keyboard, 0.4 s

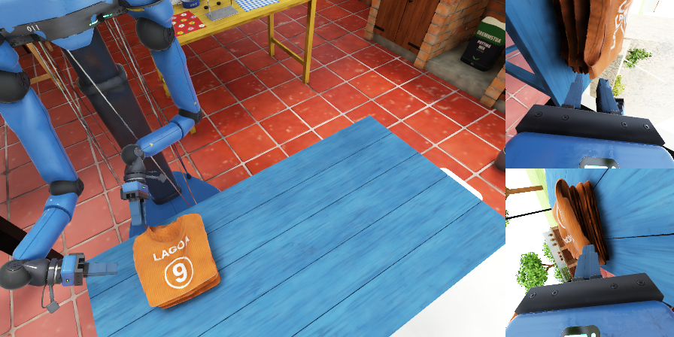R -463 802 281, 86 47 20, -46 88 -10, 0. L -425 805 434, 14 44 -89, 6 -90 -44, 28. Base. Camera 1676, -6 79 61, 100 7 0

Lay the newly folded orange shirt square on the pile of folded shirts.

L> d6 f2 s6
